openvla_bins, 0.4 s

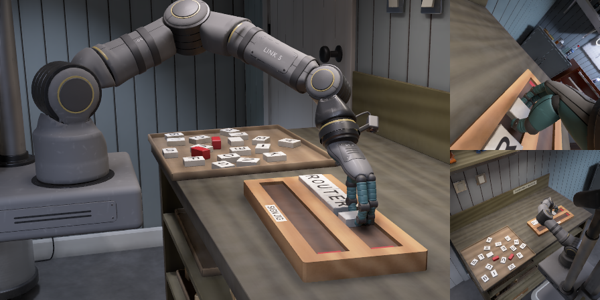R 211 101 1000, 3 97 23, 19 22 -96, 32, tips 13 17 104, 18 61 105, 3 62 105. Base. Camera 369, -3 -97 -23

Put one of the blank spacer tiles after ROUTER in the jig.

128 128 128 128 128 128 122 128 125 128 128 130 128 128 131 128 128 128 128
